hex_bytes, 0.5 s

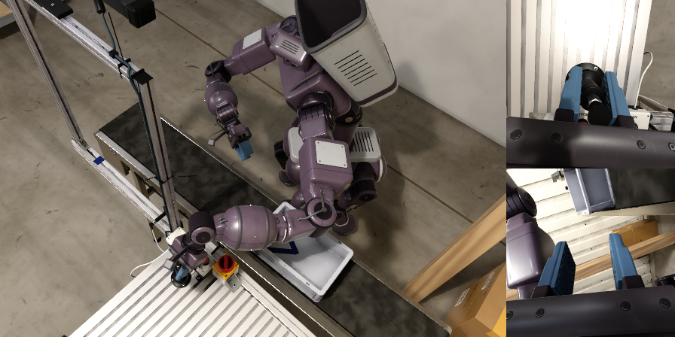R 47 1216 897, 44 31 -84, -14 95 28, 40. L -147 1155 426, -39 83 -39, -70 0 71, 21. Camera 1346, 5 82 57, 100 -6 0

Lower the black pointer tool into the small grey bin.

7FF7FF8028007FF80091D41657E44F7578048E7FFF
